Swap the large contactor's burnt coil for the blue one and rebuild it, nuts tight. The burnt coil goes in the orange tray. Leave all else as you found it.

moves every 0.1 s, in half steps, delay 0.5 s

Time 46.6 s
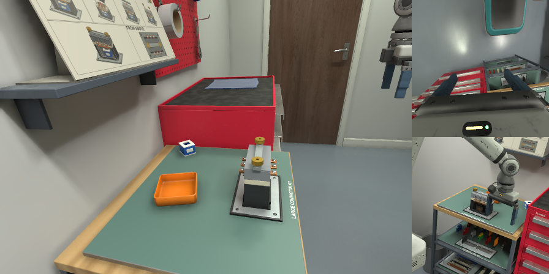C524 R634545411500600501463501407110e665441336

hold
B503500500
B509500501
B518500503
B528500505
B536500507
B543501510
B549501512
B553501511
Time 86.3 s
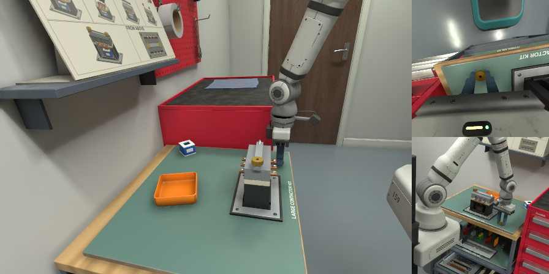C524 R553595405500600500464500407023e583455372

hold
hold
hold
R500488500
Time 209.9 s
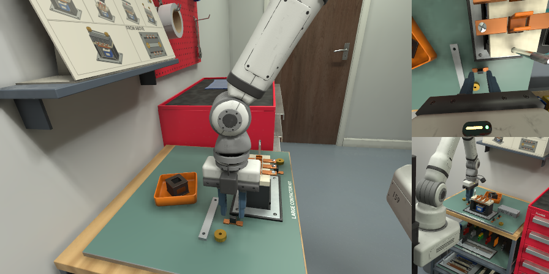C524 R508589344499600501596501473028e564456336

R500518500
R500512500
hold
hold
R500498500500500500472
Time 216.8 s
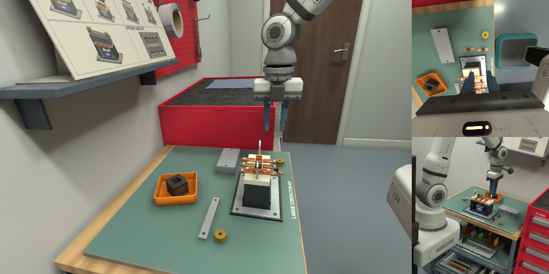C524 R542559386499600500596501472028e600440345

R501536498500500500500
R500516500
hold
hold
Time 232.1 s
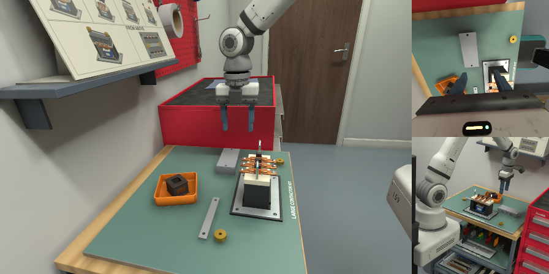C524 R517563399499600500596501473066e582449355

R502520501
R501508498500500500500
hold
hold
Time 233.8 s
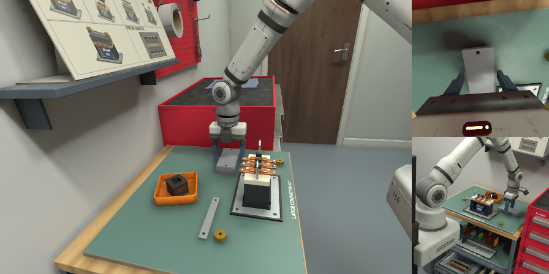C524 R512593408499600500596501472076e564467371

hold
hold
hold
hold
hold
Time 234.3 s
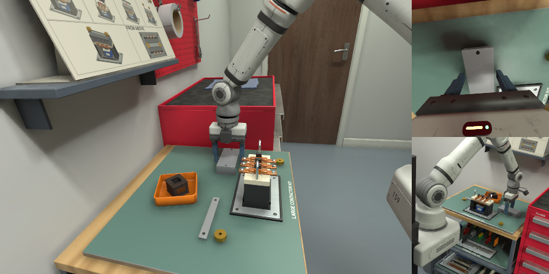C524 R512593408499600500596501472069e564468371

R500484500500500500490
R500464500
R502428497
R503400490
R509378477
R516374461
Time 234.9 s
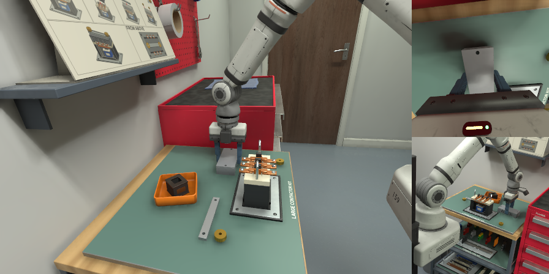C524 R512593408499600500596501472058e564468371

R527386434
R535408409
R541442390
R546470381
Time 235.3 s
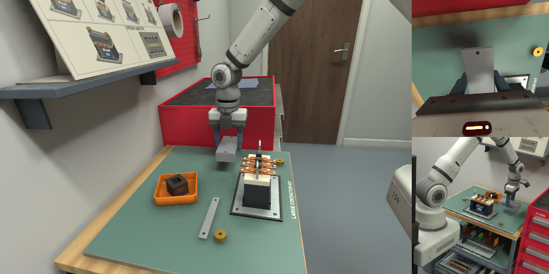C524 R512578407499600500596501472057e569461367

R544496389
R537508406
R525514433
R515512458
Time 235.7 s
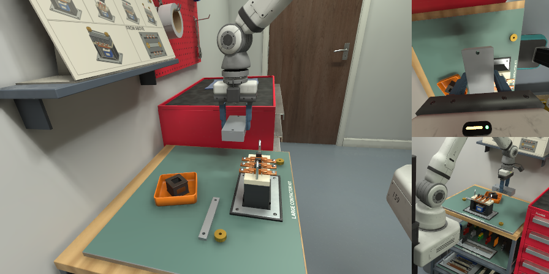C524 R518557393499600501596501472057e583449354

R508506482
R503502495
hold
hold
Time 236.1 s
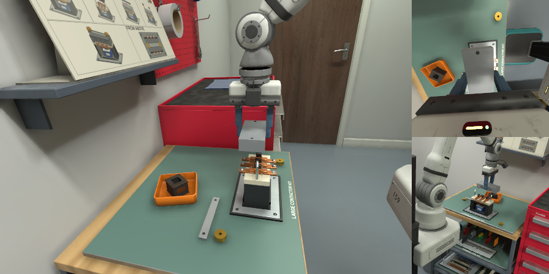C524 R526557372499600501596501472057e593442343

hold
hold
hold
R501502498
R499504497500498500500
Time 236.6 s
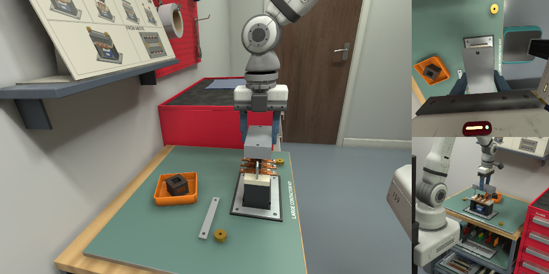C524 R527558369499600500596501472057e594441341

R499510497
R501514498
R501522498
R500530500
R500544500
R502552501
R500544500
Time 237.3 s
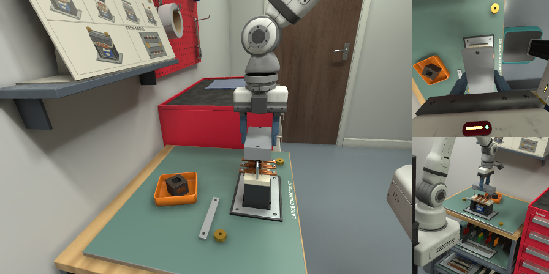C524 R527559369499600500596501473057e594442341

R500528500
R501512498
hold
hold
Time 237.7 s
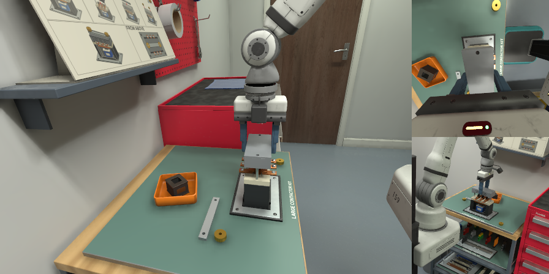C524 R527565368499600500596501473057e590443343

hold
hold
R500500500500500500518
hold
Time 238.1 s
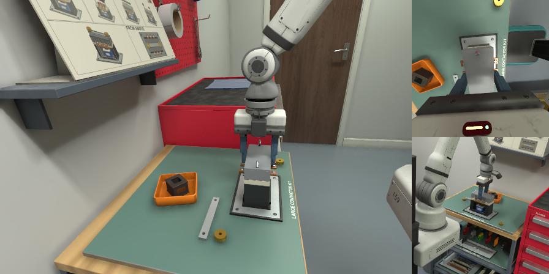C524 R527572368499600500596501473057e586445344

hold
hold
hold
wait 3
R500486500500500500460
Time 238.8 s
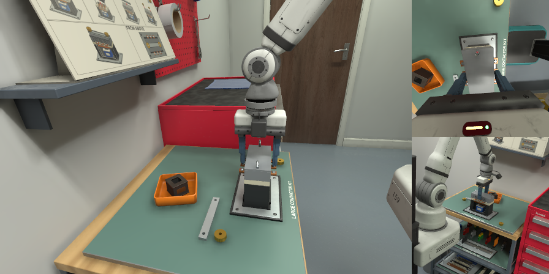C524 R527572368499600500596501473070e585445344

R500468500500500500460
R497440498500500500461
R490424494
R459424476
R426440457
R400476442
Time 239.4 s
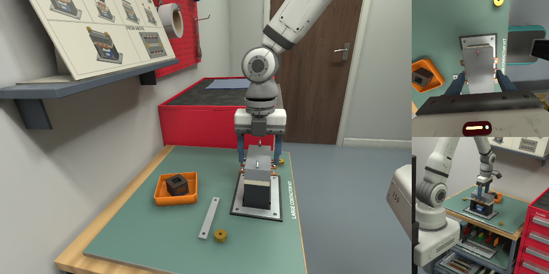C524 R527571368499600500596501473068e586445344

R395516439
R406558443500502500500
R422588452
R442612464
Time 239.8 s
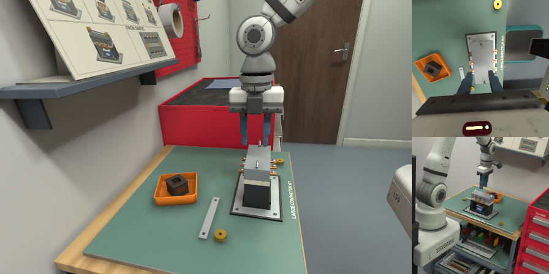C524 R522557365499600500596501473034e592442341

R460622477
R479614488
R491596495
R498566499
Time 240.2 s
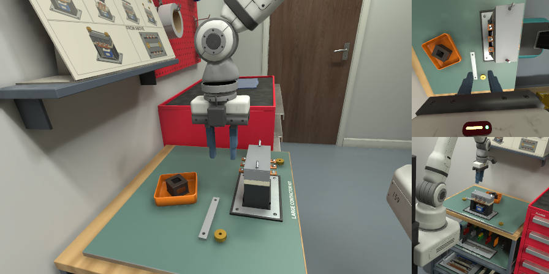C524 R503561354500600500596500473034e579447338

R500544500
R500520500
hold
hold
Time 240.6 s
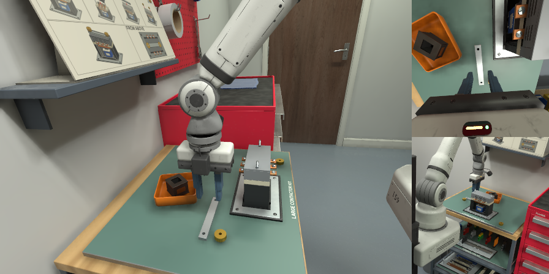C524 R495584349500600500596500473034e562458339

hold
hold
R498508499
R498516499
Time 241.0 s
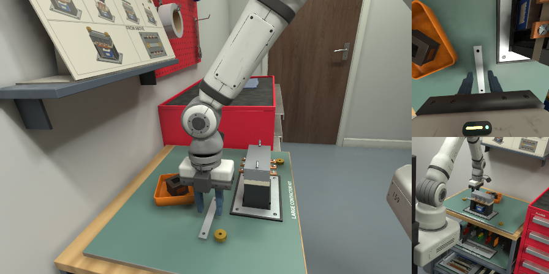C524 R495592349499600500596501472034e556463339

R498520499
R500516500
R503510499
hold
R500500500
R500500500500500500474
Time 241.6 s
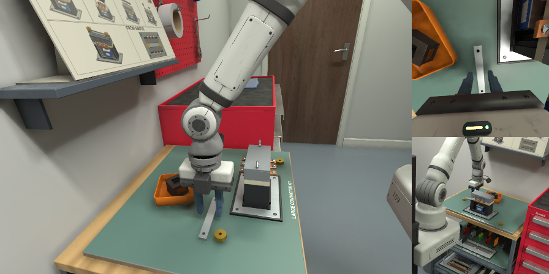C524 R495593349499600500596501472034e555464340

hold
R500500500
hold
hold
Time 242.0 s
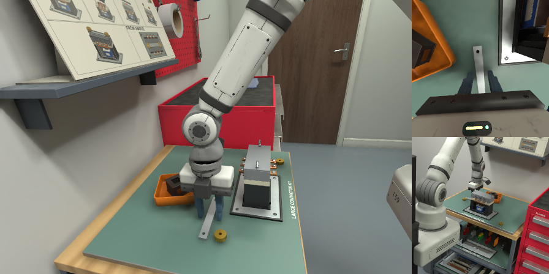C524 R495595349499600500596501472034e554465340

hold
hold
hold
R500484500
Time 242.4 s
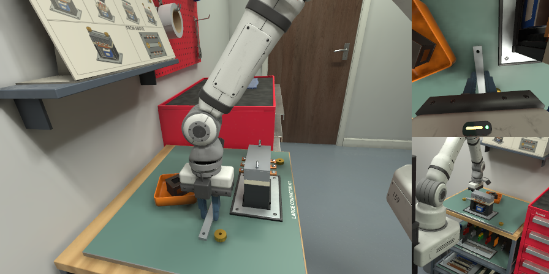C524 R495596349499600500596501472017e554465340

R500466500
R503436502
R507412504
R517390510
R531382518
R551388532
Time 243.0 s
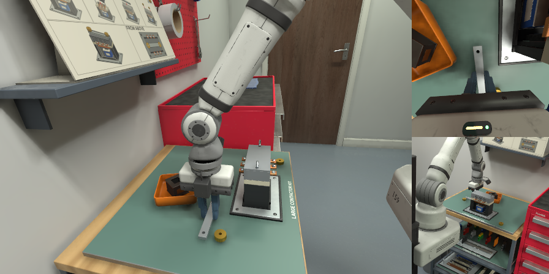C524 R495594349499600500596501472017e554465340

R572406544
R589436554
R600464558
R593490554
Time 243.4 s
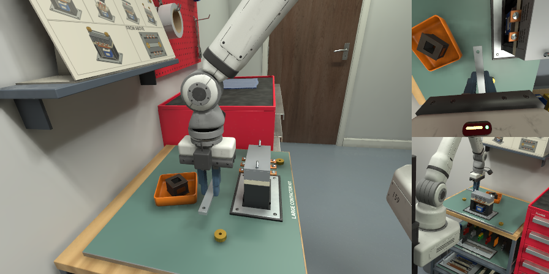C524 R497576350499600500596501472017e564457339

R579504546
R553510533
R532510521
R516506509
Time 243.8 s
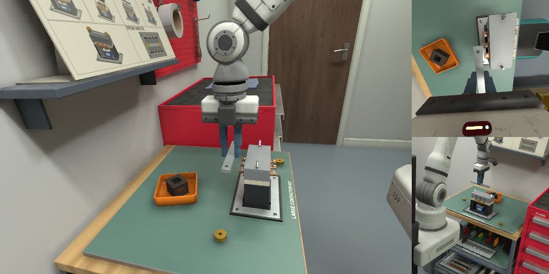C524 R512559359499600500596501472017e582446339

hold
hold
hold
hold
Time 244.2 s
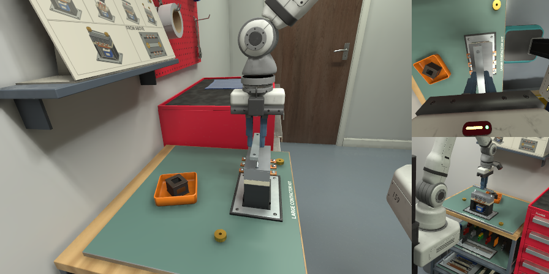C524 R526560368499600500596501472017e592442341

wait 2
R500506500
R500514500
R500522500
R500524500
R500524500
R500522500
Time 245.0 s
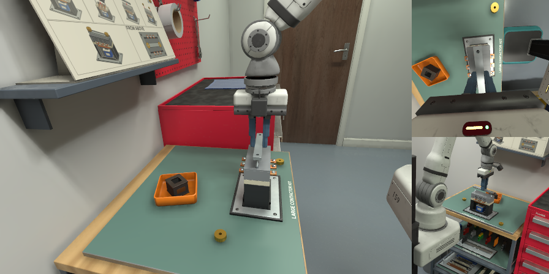C524 R527560368499600500596501472017e593442341

hold
hold
hold
hold
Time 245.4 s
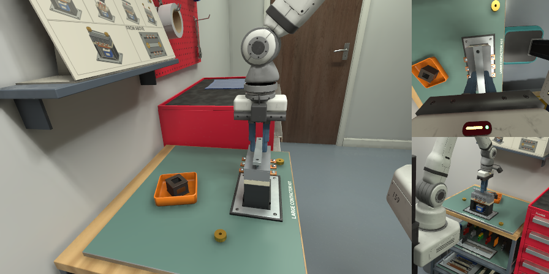C524 R527564368500600500596501472017e591443342

hold
R500500500500500500517
hold
hold
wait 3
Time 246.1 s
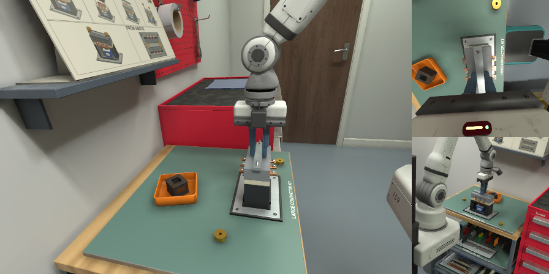C524 R527567368500600500596501472017e589443343

hold
hold
R498486499
R493468492500502500503
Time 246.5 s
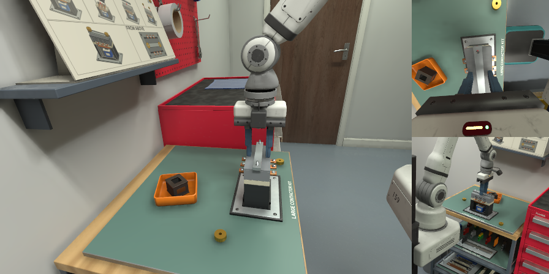C524 R527567368500600500596501472034e589443343

R474452469500506500500
R455448442500512500500
R434470415500518500500
R423500402500522500500
R422538399500522500500
R425564406500522500500
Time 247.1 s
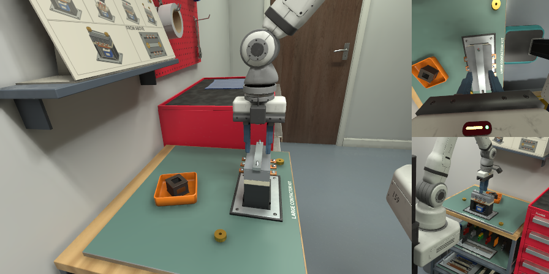C524 R526563367499600500596501472037e590443342

R440590421499518502500
R451608437499514502500
R470610460
R483598478500504500500
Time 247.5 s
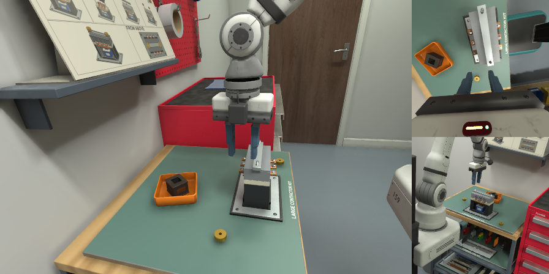C524 R513559351499600501592501460037e587443337

R495572493
R499548497499502502500
R500522500
hold
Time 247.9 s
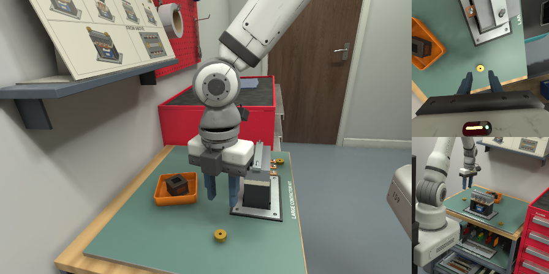C524 R502577335499600501586501450037e570452332

hold
hold
hold
R500510500
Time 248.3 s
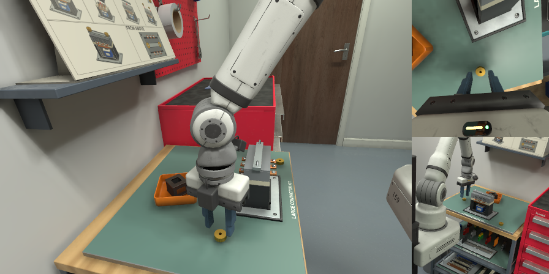C524 R500590334499600501586501448037e560459331

R502522501
R502526501
R502522501
R500512500
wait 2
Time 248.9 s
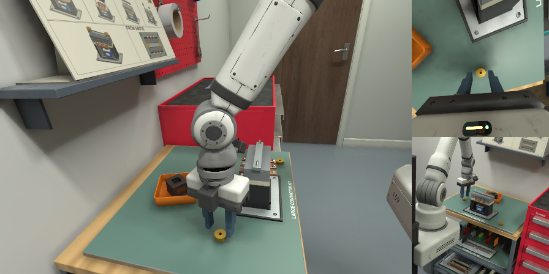C524 R500590334499600500586501448037e559460331

R501498498500500500476
hold
hold
hold
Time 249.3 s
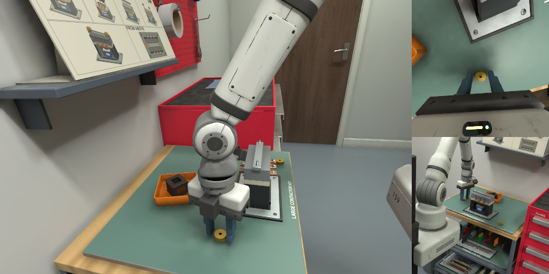C524 R500595334499600500586501448037e556462331

hold
hold
hold
hold
R500484500
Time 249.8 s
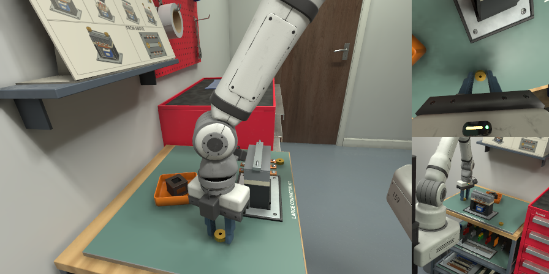C524 R500595334499600500586501448027e556462331

R501464503
R506428506500496500500
R514400513500492500500
R527382525500482500500
R544382540500474500500
R562394557499464497500
